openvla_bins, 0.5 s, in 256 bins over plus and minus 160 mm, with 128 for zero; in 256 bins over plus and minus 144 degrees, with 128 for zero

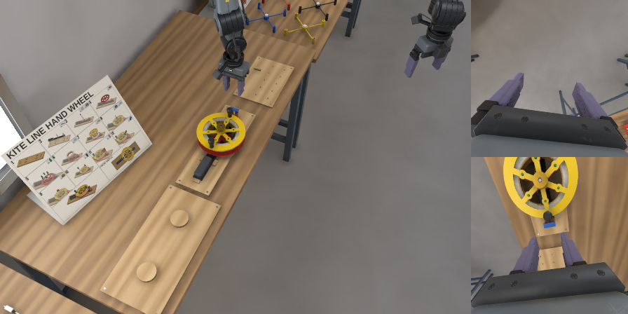R -6 -240 1554, 0 59 81, -90 -34 26, 43. L 599 -284 1415, 0 59 81, 94 -28 20, 94. Base. Camera 2097, 0 -59 -81

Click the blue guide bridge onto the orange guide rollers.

done
